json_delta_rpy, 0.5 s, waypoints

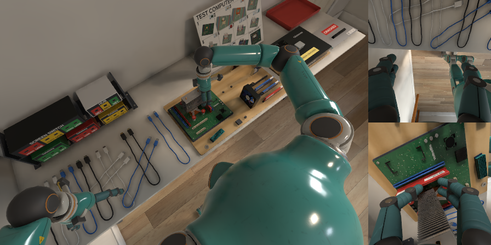R 478 -165 75, -14 6 -99, -93 34 16, 29, tips 0 -22 143, 12 24 147, -12 24 147. L 302 384 217, 0 0 -100, 0 -100 0, 126, tips 0 75 145, 12 -74 147, -12 -74 147. Base. Camera 133 149 795, 38 -21 -90, -58 -81 -5

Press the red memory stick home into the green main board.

{"right": {"position": {"x": -10.1, "y": 2.6, "z": 4.6}, "rotation": {"roll": 0.5, "pitch": 3.1, "yaw": 0.7}, "grip": 0.26, "thumb": {"thumb_x": 0.0, "thumb_y": -3.1, "thumb_z": 4.7}, "index": {"index_x": 0.0, "index_y": 0.1, "index_z": -0.1}, "middle": {"middle_x": 0.0, "middle_y": 0.1, "middle_z": -0.1}}, "left": {"position": {"x": 1.1, "y": 0.2, "z": 0.6}}, "base": {"forward": -0.1, "left": 0.1, "turn_left": 0.0}}
